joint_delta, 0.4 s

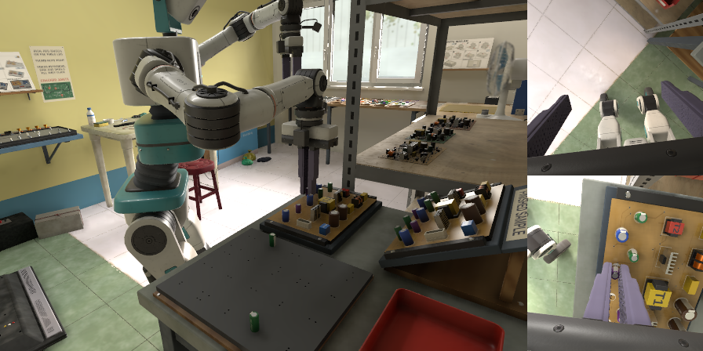R joints 57 67 -58 117 -100 98 4, 391 -320 909, -1 0 -100, 67 -75 0, 11. L joints 119 17 -96 86 118 -95 69, 439 39 1119, 0 0 -100, 0 -100 0, 128. Torso joints 373. Base. Camera 170 -1041 1217, 14 93 -34, 99 -16 -4

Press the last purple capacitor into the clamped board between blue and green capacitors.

R494498496494493492497490 B500500500
